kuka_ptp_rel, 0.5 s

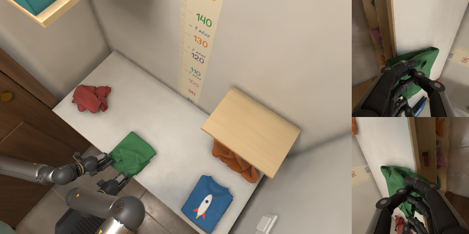R joints 90 1 -130 119 -78 -56 42, 467 -46 55, 68 3 -74, -74 10 -67, 0, tips 0 -6 145, 23 -4 145, 0 11 148, -23 -2 144. L joints 14 37 -60 126 15 -73 -131, 483 79 61, 66 -15 -73, 74 -3 67, 0, tips 0 7 145, 23 3 144, 0 -10 148, -23 3 144. Torso joints 745. Base. Camera 529 -303 1176, 28 21 -94, 62 -78 1

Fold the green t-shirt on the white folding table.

R: PTP_REL {A1 -1.62, A2 -5.36, A3 -4.01, A4 -1.81, A5 -3.49, A6 -1.59, A7 8.50}
L: PTP_REL {A1 8.88, A2 3.34, A3 -17.13, A4 -1.29, A5 17.94, A6 3.71, A7 -3.63}
